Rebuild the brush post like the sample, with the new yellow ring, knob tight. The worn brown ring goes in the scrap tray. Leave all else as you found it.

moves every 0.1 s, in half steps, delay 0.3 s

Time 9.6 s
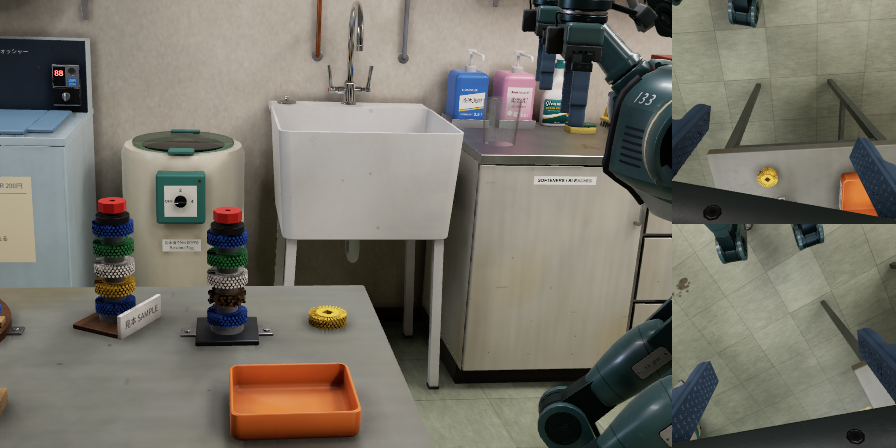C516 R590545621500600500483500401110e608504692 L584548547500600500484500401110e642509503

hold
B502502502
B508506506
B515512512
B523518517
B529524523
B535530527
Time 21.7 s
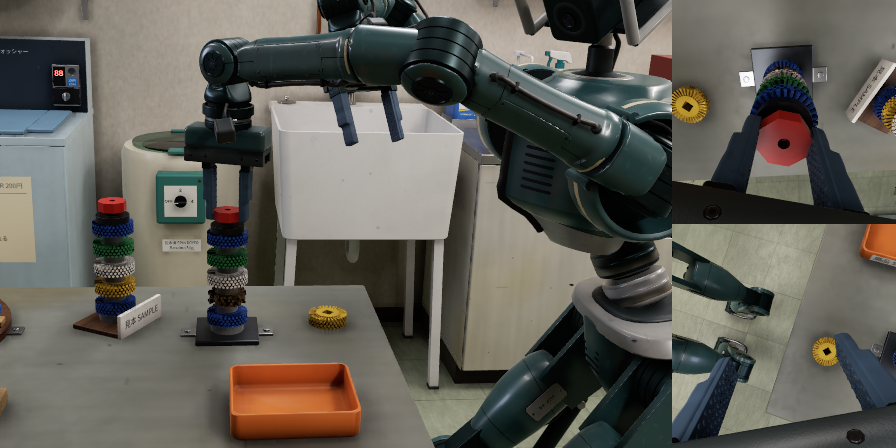C516 R516561562525589463418499442077e524520653 L466586541499600499400499494036e532526505

L499502504504480495500
hold
hold
R497500500497502500500 L499502504503512497513
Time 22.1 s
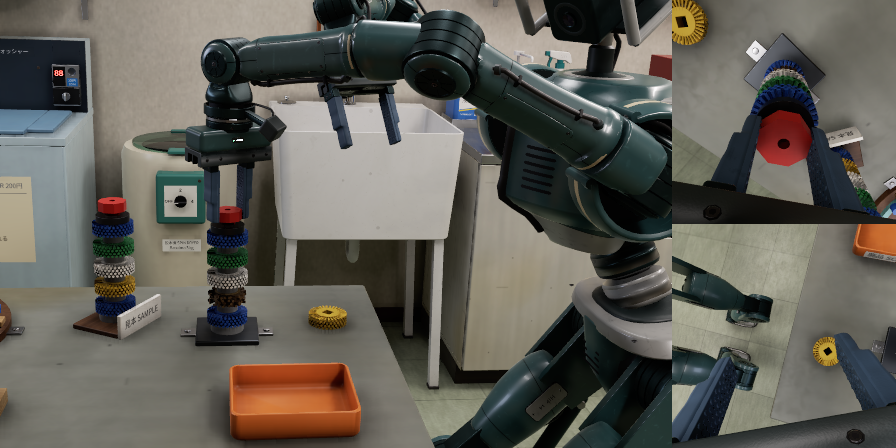C516 R515562562525588460416500446077e525519654 L466586541499600499420498440036e533524507

R493504499497506500500 L499502504503530497500
R489508501493514499500 L502502501503568500500
R484510500489520501500 L501500498502602501500
R480510502486524502500 L501498498500620503500
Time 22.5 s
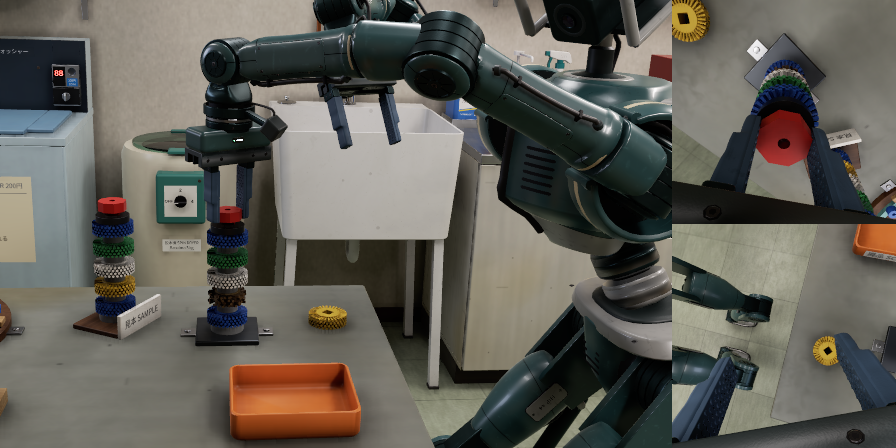C516 R515562562525588459415499447077e525519655 L465586541499600499418499443045e532525507

R478512502484528500500 L500498500500622503500
R478514502483528499500 L500500500502624504500
R478512502482528501500 L498500499502624504500
R476512504483530502500 L498500499499622504500
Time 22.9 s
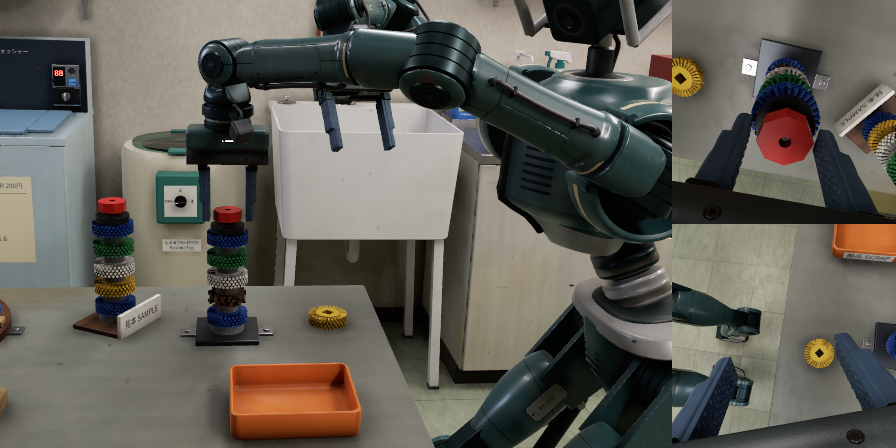C516 R511564562517584449408495460077e527522661 L466586541500600500401500513049e531528504

R476512504484530500500 L500500500499622504500
R475512503484528500500 L502500501499624504500e498508493
R473514504483528502500 L500500500502622504500
R475514506483530502500 L498500499502622504500
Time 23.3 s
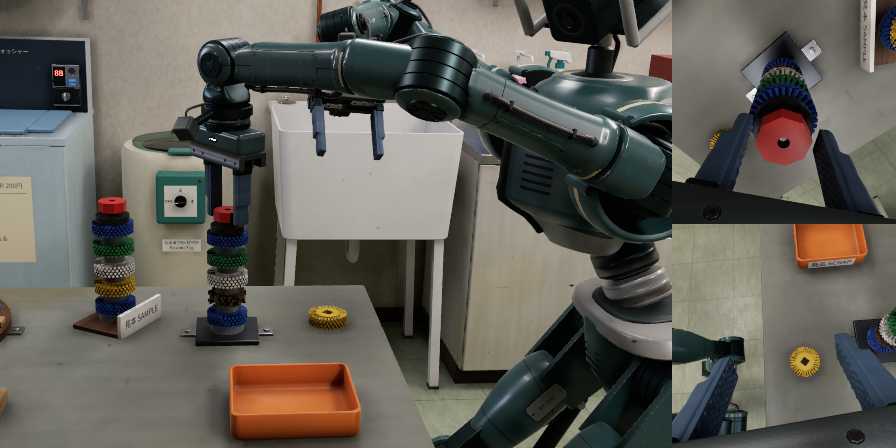C516 R507567563506578438403491479077e529524667 L465586541500600500439500579049e530531502

R475512506483530502500e519492518 L498500499500624503500
R475512506484528500500e520484511 L500500500499624504500
R475512506484528500500 L502500501499624504500
R475512506483530502500 L501500498500622503500
